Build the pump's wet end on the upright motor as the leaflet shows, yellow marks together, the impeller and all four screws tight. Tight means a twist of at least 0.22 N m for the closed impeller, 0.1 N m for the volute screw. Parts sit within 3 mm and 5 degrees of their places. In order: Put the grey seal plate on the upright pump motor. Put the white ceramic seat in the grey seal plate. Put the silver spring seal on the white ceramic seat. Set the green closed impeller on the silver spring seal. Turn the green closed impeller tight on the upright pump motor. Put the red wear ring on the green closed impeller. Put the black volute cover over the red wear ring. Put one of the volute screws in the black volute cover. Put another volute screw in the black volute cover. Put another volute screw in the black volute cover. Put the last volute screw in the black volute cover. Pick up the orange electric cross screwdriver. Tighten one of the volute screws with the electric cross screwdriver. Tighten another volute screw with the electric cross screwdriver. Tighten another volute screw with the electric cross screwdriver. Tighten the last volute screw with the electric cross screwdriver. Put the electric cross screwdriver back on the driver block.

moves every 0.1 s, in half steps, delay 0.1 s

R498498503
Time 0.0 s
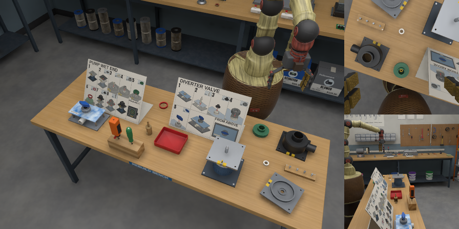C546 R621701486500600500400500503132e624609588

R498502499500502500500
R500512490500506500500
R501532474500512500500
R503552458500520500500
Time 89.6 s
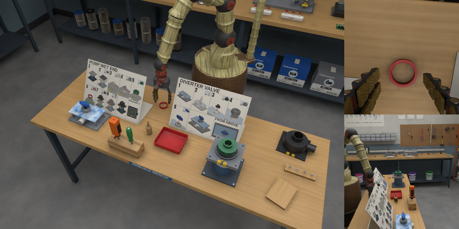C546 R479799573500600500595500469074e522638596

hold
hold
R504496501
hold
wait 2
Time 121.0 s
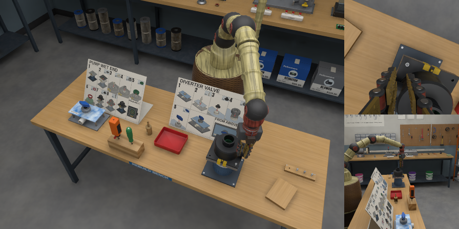C546 R575748435499600504400499499017e573653535

R608508520501458498500
R609512519500456497500
R604518520500456497500
R601526520500458497500
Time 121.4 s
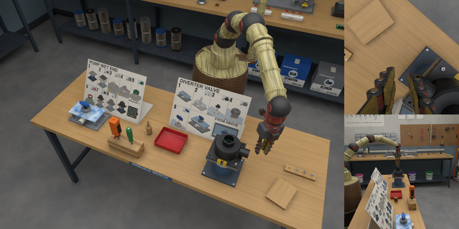C546 R597750439499600504405500468022e583651537

R599534519500458497500
R599538519497458498500
R599540519497460498500
R598540521500460497500
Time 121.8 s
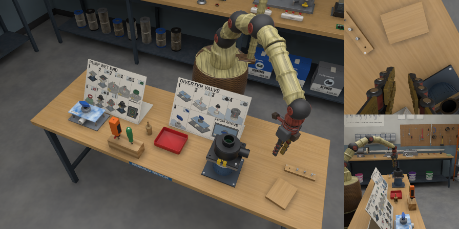C546 R619758443499600503419500441022e593653538

R597540519500460497500
R593546517500462497500
R586556517497464498500
R576572517498468499500
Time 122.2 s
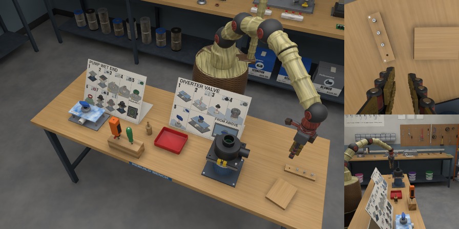C546 R642770446499600502442501419022e607661537

R562582512498474499500
R547592509500480497500
R533592509498484496500
R523582506497490498500
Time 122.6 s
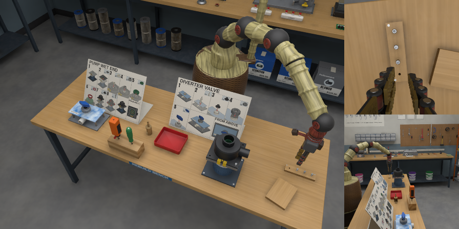C546 R652787448499600502455501411022e613669534

R513556506498494499500
R504532505498498499500
R498512503
hold
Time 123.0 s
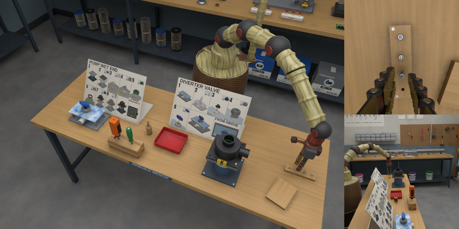C546 R655798449499600501458500409022e616677532

hold
R499496502
R499498502
R497506500
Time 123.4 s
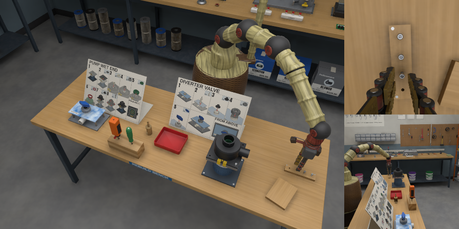C546 R655798449499600500458500409022e616677532

R496512499500500500478
R497516500
R499516502
R498508503
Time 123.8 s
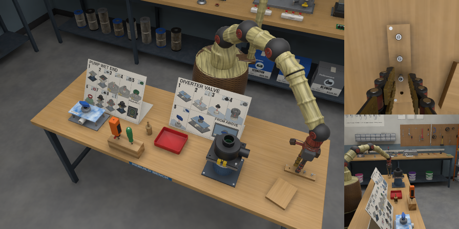C546 R655802448499600501458500409022e616680531

hold
hold
R498496503
hold
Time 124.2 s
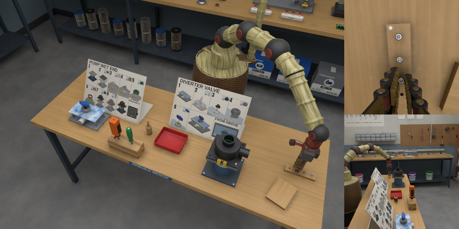C546 R655803448499600501458500409008e616680531

hold
hold
hold
R499484502
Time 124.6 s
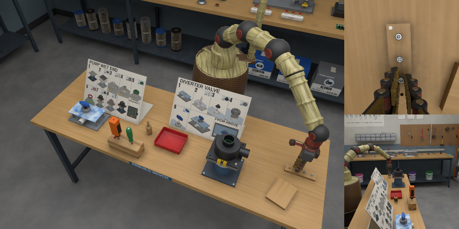C546 R655803448499600501458500409007e616680531

R498468503
R493440503
R488420506
R479400509500502500500
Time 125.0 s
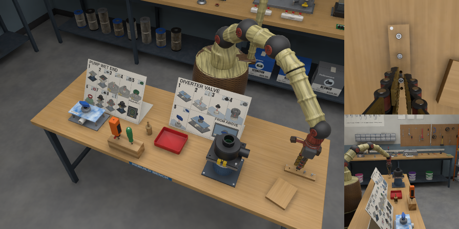C546 R654795448499600500458500409007e615676532

R469394512500504500500
R459392513500506500500
R448398515503506500500
R434410517503508500500
